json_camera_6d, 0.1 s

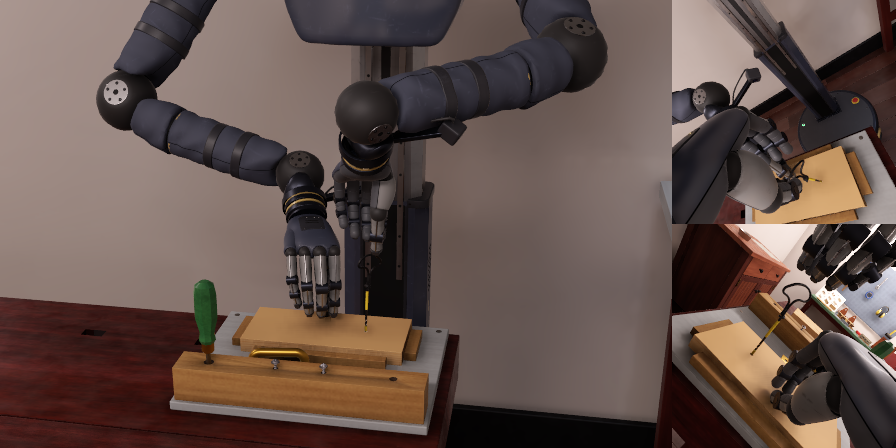R -11 116 1420, 7 100 -3, 13 -4 -99, 1, tips 15 39 124, 21 55 125, 4 55 125, -12 56 122, -27 58 110. L 53 18 1333, 1 94 35, -1 35 -94, 29, tips 15 -25 124, 21 -69 125, 4 -69 125, -13 -69 122, -28 -72 109. Base. Camera 652, -1 -93 -36
{"right": {"position": [-0.011, 0.116, 1.420], "rotation": [0.988, -0.066, 0.136, 0.134, -0.037, -0.990], "gripper": 0.001, "thumb": [0.015, 0.039, 0.124], "index": [0.021, 0.055, 0.125], "middle": [0.004, 0.055, 0.125], "ring": [-0.012, 0.056, 0.122], "little": [-0.027, 0.058, 0.110]}, "left": {"position": [0.053, 0.018, 1.333], "rotation": [1.000, -0.003, -0.013, -0.011, 0.353, -0.935], "gripper": 0.029, "thumb": [0.015, -0.025, 0.124], "index": [0.021, -0.069, 0.125], "middle": [0.004, -0.069, 0.125], "ring": [-0.013, -0.069, 0.122], "little": [-0.028, -0.072, 0.109]}, "base": [0.000, 0.000, 0.000]}

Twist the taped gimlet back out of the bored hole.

{"right": {"position": [-0.013, 0.123, 1.425], "rotation": [0.989, -0.063, 0.137, 0.135, -0.027, -0.990], "gripper": 0.019, "thumb": [0.015, 0.020, 0.127], "index": [0.021, 0.055, 0.125], "middle": [0.004, 0.054, 0.125], "ring": [-0.012, 0.056, 0.122], "little": [-0.028, 0.058, 0.110]}, "left": {"position": [0.057, 0.020, 1.336], "rotation": [0.972, -0.085, 0.218, 0.234, 0.366, -0.900], "gripper": 0.029, "thumb": [0.015, -0.025, 0.124], "index": [0.021, -0.069, 0.125], "middle": [0.004, -0.069, 0.125], "ring": [-0.013, -0.069, 0.122], "little": [-0.028, -0.071, 0.109]}, "base": [0.000, 0.000, 0.000]}
